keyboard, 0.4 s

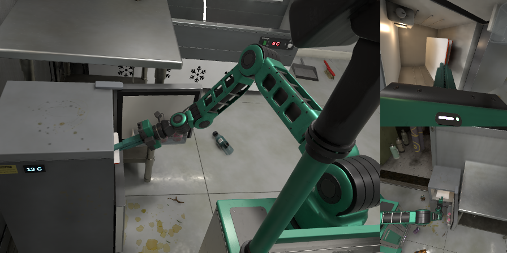R -140 913 854, -86 47 -18, 46 88 10, 2. Camera 1473, 11 66 75, 99 -17 0

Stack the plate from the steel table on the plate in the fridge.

> a70 f30 s15 l2 x2
